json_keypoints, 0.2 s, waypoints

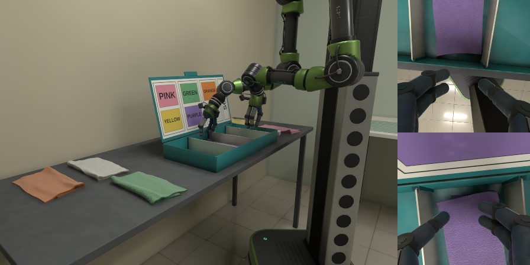R 484 -129 86, 24 -20 -95, -60 -80 2, 40, tips 0 -29 145, 12 28 146, -12 28 147. L 262 -20 148, 8 -4 -100, -59 -80 -1, 41, tips 0 30 146, 12 -28 147, -12 -28 146. Base. Camera 470 1187 399, 4 -97 -23, -100 -4 0
{"right": {"points": [455.3, -104.8, 200.2, 502.0, -104.8, 85.6, 465.5, -152.9, 86.7], "thumb": [0.0, -29.2, 145.5], "index": [11.5, 28.3, 146.4], "middle": [-11.5, 28.4, 147.1]}, "left": {"points": [252.5, -15.0, 267.0, 244.0, -44.7, 147.1, 280.2, 4.4, 147.9], "thumb": [0.0, 29.7, 145.9], "index": [11.5, -28.4, 146.6], "middle": [-11.5, -28.4, 146.5]}, "base": [0.0, 0.0, 0.000]}

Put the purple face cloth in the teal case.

{"right": {"points": [456.9, -103.2, 174.6, 506.2, -104.5, 61.1, 470.0, -153.1, 62.1], "thumb": [0.0, -29.9, 145.8], "index": [11.5, 28.1, 146.3], "middle": [-11.5, 28.2, 147.1]}, "left": {"points": [252.1, -15.3, 267.2, 243.4, -44.9, 147.2, 279.7, 4.3, 148.0], "thumb": [0.0, 29.4, 145.9], "index": [11.5, -29.2, 146.8], "middle": [-11.5, -28.3, 146.5]}, "base": [-0.1, -0.1, 0.000]}
